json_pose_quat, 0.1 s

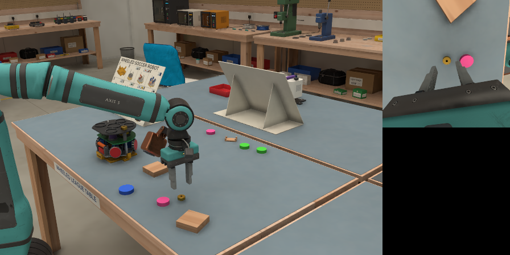R 517 -194 64, 0 1 -100, -100 2 0, 45. Base. Camera -100 -1189 670, 52 78 -34, 82 -57 -4
{"arm": {"position": [0.517, -0.194, 0.064], "rotation": [0.004, -0.702, 0.712, 0.002], "gripper": 0.045}, "base": [0.000, 0.000, 0.000]}

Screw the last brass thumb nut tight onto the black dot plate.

{"arm": {"position": [0.515, -0.194, 0.056]}}
